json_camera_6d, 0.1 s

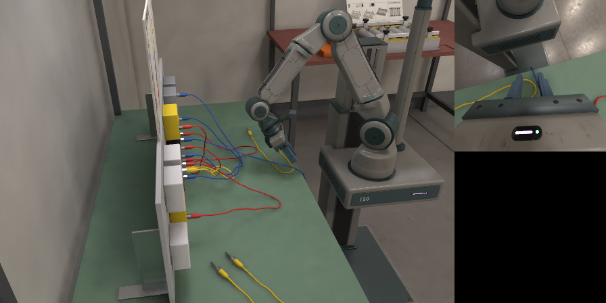R 231 16 1414, 59 70 40, -5 53 -85, 32. Base. Camera 821, -2 -85 -52
{"arm": {"position": [0.231, 0.016, 1.414], "rotation": [0.807, -0.482, -0.342, -0.046, 0.526, -0.849], "gripper": 0.032}, "base": [0.000, 0.000, 0.000]}

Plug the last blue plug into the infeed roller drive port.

{"arm": {"position": [0.236, 0.019, 1.413], "rotation": [0.808, -0.491, -0.327, -0.025, 0.526, -0.850], "gripper": 0.032}, "base": [0.000, 0.000, 0.000]}
